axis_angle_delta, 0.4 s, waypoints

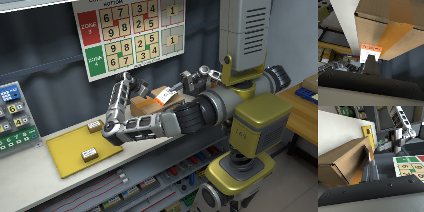R 487 -16 151, 9 96 -26, -1 26 97, 0. L 486 107 163, 1 -71 -70, 100 1 0, 0. Base. Camera -470 646 890, 69 -42 -59, -53 -84 -3

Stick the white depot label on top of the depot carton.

right position: 0.1 0.0 -2.3; rotation: -0.37 0.86 -0.34 0.1
left position: 0.2 -2.9 -3.8; rotation: 0.93 -0.02 0.38 0.4; gripper: 0.0
